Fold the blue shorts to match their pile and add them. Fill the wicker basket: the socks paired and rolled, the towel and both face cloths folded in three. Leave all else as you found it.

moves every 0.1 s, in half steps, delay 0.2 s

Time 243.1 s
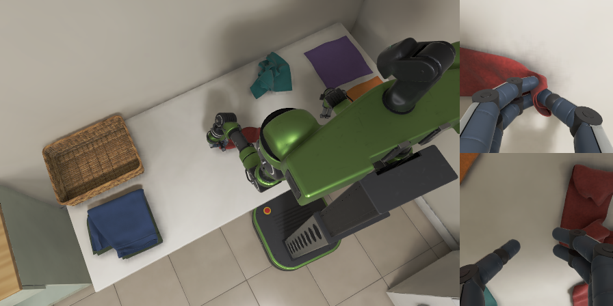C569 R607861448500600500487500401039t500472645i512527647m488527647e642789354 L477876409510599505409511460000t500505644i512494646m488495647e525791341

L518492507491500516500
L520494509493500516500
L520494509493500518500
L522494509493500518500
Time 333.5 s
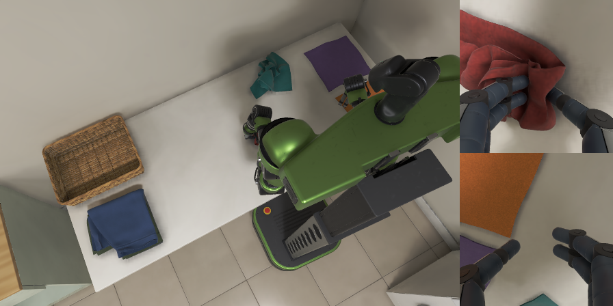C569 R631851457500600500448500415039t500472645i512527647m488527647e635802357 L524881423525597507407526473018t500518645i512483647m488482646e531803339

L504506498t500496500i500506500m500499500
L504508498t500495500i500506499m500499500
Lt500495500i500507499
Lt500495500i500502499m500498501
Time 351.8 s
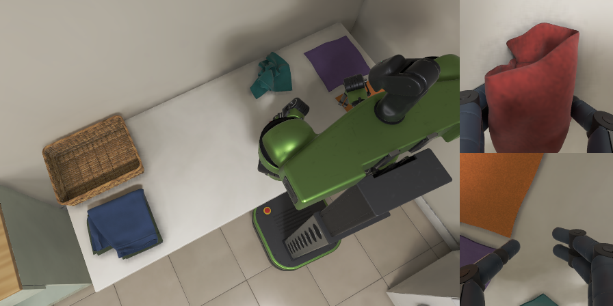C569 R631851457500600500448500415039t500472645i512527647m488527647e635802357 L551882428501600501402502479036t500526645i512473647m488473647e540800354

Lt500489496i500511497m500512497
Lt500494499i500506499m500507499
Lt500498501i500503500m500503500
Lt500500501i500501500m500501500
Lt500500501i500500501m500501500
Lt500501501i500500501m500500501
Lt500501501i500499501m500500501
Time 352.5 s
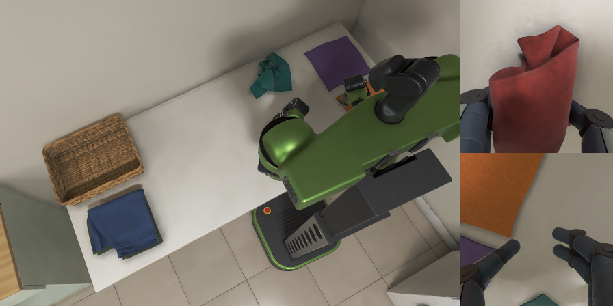C569 R631851457500600500448500415039t500472645i512527647m488527647e635802357 L551882428501600501402502479014t500514643i512483645m488484645e540800354

Lt500501501
Lt500501501
hold
Lm500501500
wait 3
Lm500500499
hold
Lt500501500
hold
hold
Lt500498500m500501500
Lt500489496i500507498m500508498
Lt500479490i500516494m500516494
Lt500472484i500523490m500523490
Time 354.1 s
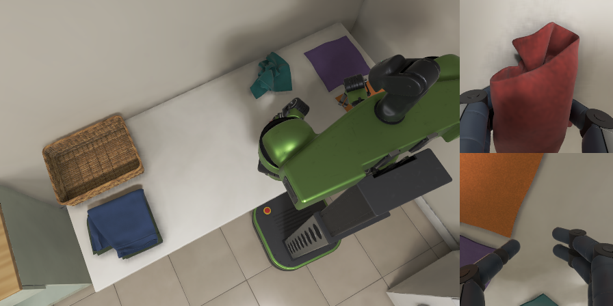C569 R631851457500600500448500415039t500472645i512527647m488527647e635802357 L551882428501600501402502479017t500517645i512483646m488483646e540800354

Lm500522490
Li500520491m500521491
hold
L498490498t500475486
L498480498500504500500
L496464500500508500500
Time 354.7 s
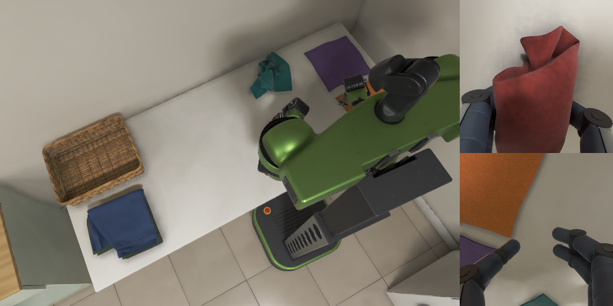C569 R631851457500600500448500415039t500472645i512527647m488527647e635802357 L551882428501600501402502479008t500512643i512487644m488487645e540800354

L494452500500510500500
L490438501500514502500
L486430503500516502500
L482428507500524502500
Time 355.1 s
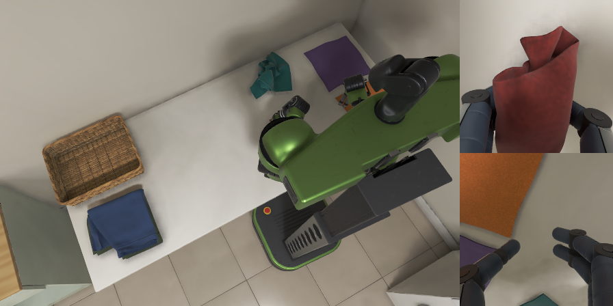C569 R631851457500600500448500415039t500472645i512527647m488527647e635802357 L551875429502600501401502483007t500512643i512487644m488487645e539801352

L477432509500532500500
L469436514500540500500
L461440520500544500500
L453442525500544500500
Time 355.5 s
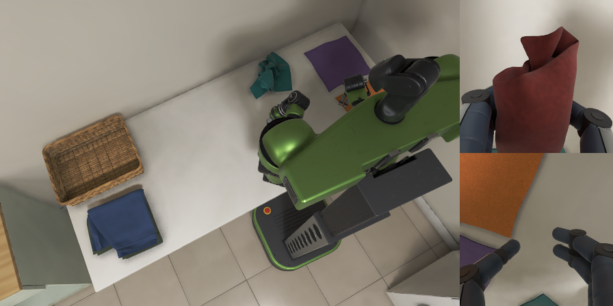C569 R631851457500600500448500415039t500472645i512527647m488527647e635802357 L547863430501600501400501499007t500512643i512487644m488487645e538802348

L448448527500544502500
L444452531500544502500
L442456533502546500500
L442460535502546500500
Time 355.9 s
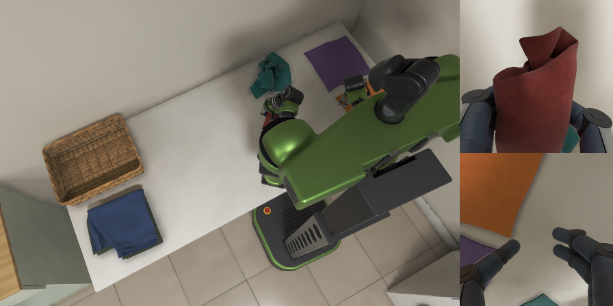C569 R631851457500600500448500415039t500472645i512527647m488527647e635802357 L539853435501600500403501526007t500512643i512487644m488487645e536802347

L444464535502546500500
L446468535502546500500
L446472533502546500500
L446476535502546500500
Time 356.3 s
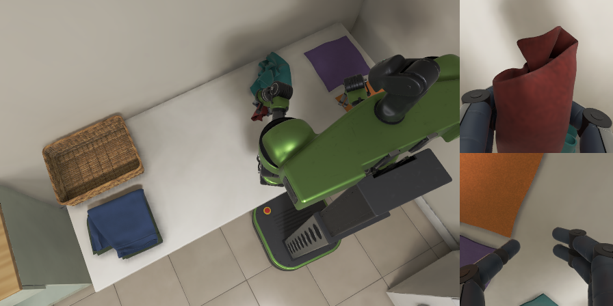C569 R631851457500600500448500415039t500472645i512527647m488527647e635802357 L529846442502600500414502552007t500511643i512487644m488487645e533802347

L444476537502544502500
L446478537502544502500
L448482535500542500500i500520491
L452488533500538500500
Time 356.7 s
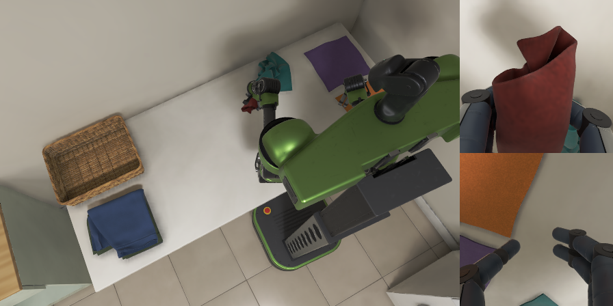C569 R631851457500600500448500415039t500472645i512527647m488527647e635802357 L519842448501600499432501573006t500511643i512487644m488488645e531801350

L458490530502532500500
L467492522502526500500
L475494517502520500500
L485496509502512500500
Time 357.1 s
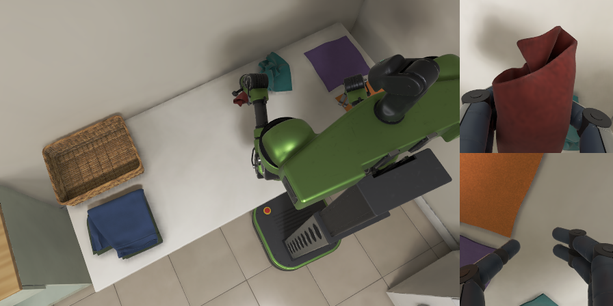C569 R631851457500600500448500415039t500472645i512527647m488527647e635802357 L511840455501600499450501587006t500511643i512487644m488488645e529800355

L494498504502506500500
hold
hold
hold
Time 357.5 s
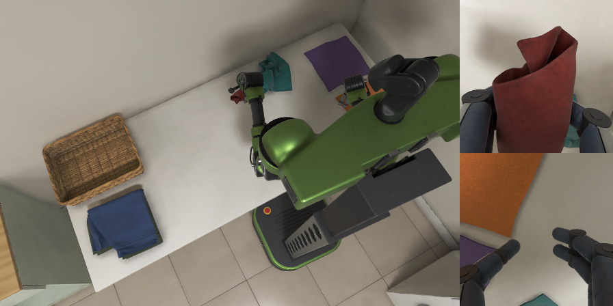C569 R631851457500600500448500415039t500472645i512527647m488527647e635802357 L508840457501600500456501590006t500511643i512487644m488487645e527800357

hold
L500498496
hold
L502500496
hold
hold
L500498498
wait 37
B500504500
B500510500
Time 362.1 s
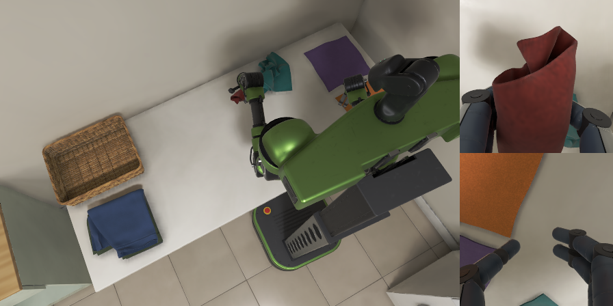C569 R631851457500600500448500415039t500472645i512527647m488527647e635802357 L509840456501600500456501590006t500511643i512487644m488487645e527800356

B500516500
B500521500
B500527500
B500533500
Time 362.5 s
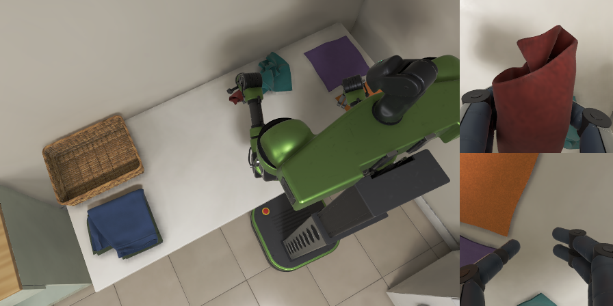C569 R629851456500600500448499415039t500472645i512527647m488527647e631802355 L506840455501600500456501590006t500511643i512487644m488487645e524800355

B500538499
B500542499
B500547500
B500551500
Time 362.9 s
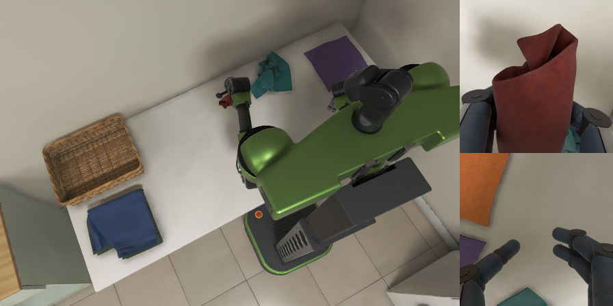C569 R616851450500600500448500415039t500472645i512527647m488527647e619802349 L493840450501600500456501590006t500511643i512487644m488487645e511800350

B500555499
B500559499
B500563500
B501565500
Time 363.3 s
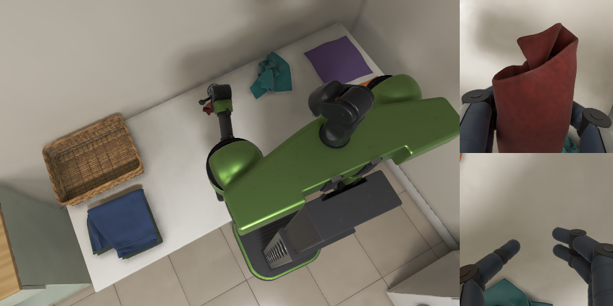C569 R596851441500600500448500415039t500472645i512527647m488527647e599802341 L473840441501600500456501590006t500511643i512487644m488487645e491800341

B501567500
B500570499
B500572499
B500572500
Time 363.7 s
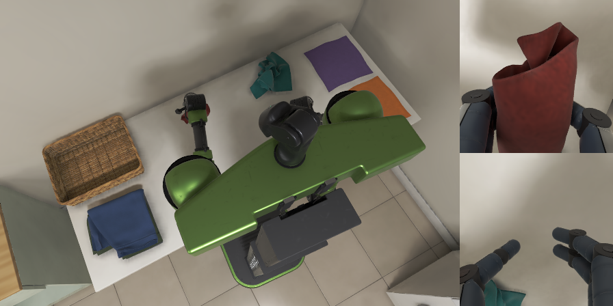C569 R570851430500600500448500415039t500472645i512527647m488527647e573802330 L447840430501600500456501590006t500511643i512487644m488487645e466800330

B500573500
B500573499
B500573499
B500572500
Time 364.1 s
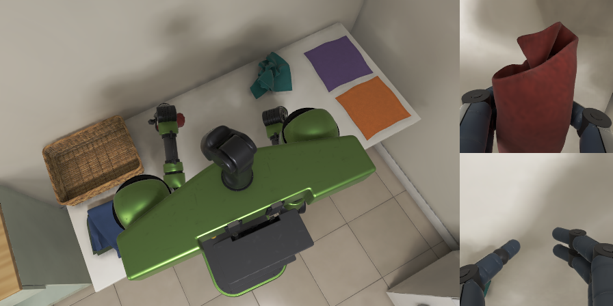C569 R541851418500600500448500415039t500472645i512527647m488527647e544802317 L419840418501600500457501590006t500511643i512487644m488487645e437800318

B500571500
B501569499
B501567499
B500565500
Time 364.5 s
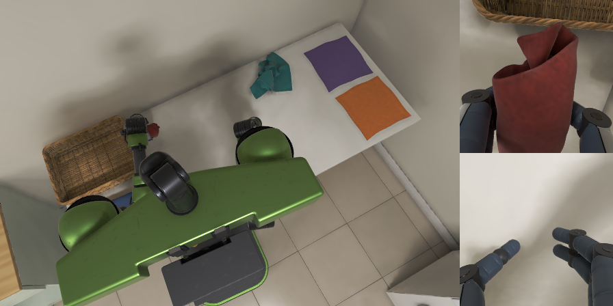C569 R512851405500600500447500415039t500472645i512527647m488527647e515802305 L390840406501600500457501590006t500511643i512487644m488487645e408800306

B500562500
B500558500
B500554499
B500551499
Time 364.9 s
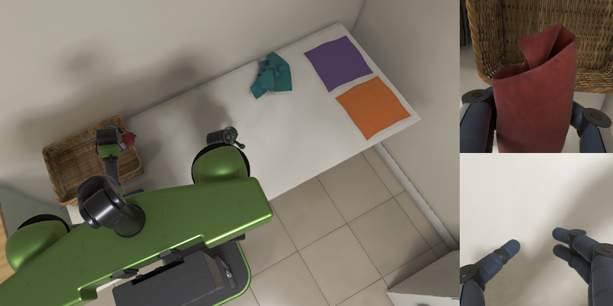C569 R486851394500600500447500415039t500472645i512527647m488527647e489802294 L364840395501600500457501590006t500511643i512487644m488487645e382800295

B500546500
B500541500
B500536500
B500532500
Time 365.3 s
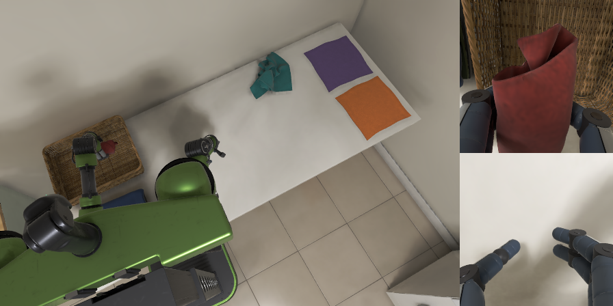C569 R466851385500600500447500415039t500472645i512527647m488527647e469802285 L343840386501600500457501590006t500511643i512487644m488487645e361800286

B500526500
B500520500
B500515500
B500509500
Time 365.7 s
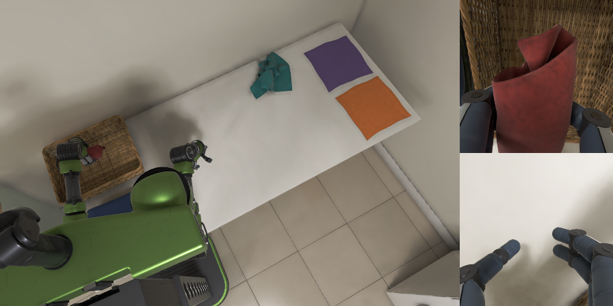C569 R453851380500600500447500415039t500472645i512527647m488527647e456802280 L330840381502600500457501590006t500511643i512487644m488487645e349800281

hold
hold
hold
hold
